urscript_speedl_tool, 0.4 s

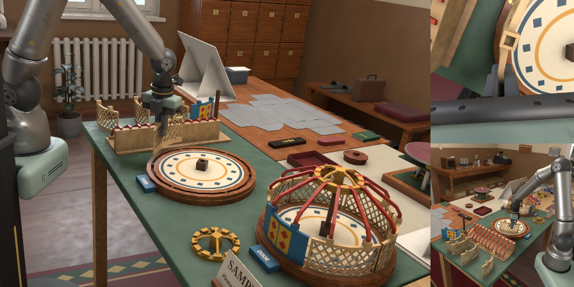R -120 499 1223, 2 100 4, 92 0 -40, 6. Base. Camera 596, 4 39 92, 100 -10 0

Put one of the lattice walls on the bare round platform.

speedl(in_tool([-0.002, 0.001, 0.035, 0.00, 0.00, 0.02]), a=5)
rq_move(255)
set_base([0.000, 0.000, 0.000])
